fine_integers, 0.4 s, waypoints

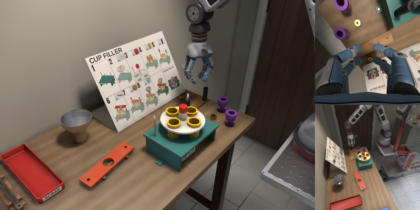R 772 23 160, -7 3 -100, 43 90 0, 28, tips 18 -22 147, 18 22 146, -18 22 146, -18 -22 146. Base. Camera 236 836 657, 57 -61 -55, -74 -68 -1
77218,2308,16013,-6765,-29917,-218,2774,1811,-2158,14677,1842,2216,14636,-1842,2170,14639,-1842,-2164,14643,0,0,0

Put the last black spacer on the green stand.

79975,-7562,9763,-6915,-30611,10,2802,1815,-2154,14680,1842,2262,14650,-1842,2141,14678,-1842,-2113,14657,-3,-2,0
